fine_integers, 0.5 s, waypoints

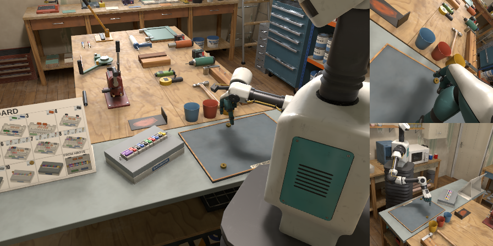R 412 -519 128, -11 9 -99, 73 -67 -14, 71, tips 15 -12 123, 15 105 124, 6 43 75, -10 40 66, -21 39 60. Base. Camera -37 539 812, 45 -72 -53, -85 -53 -1
41207,-51906,12817,-27618,-12115,914,7141,1473,-1219,12264,1514,10534,12381,593,4312,7496,-982,4008,6570,-2148,3932,5951,0,0,0

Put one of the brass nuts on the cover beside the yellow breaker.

42066,-54421,12433,-26695,-14838,817,4666,1473,580,12464,1514,9200,12528,589,4310,7477,-983,4008,6578,-2091,3935,5882,-4,1,-1
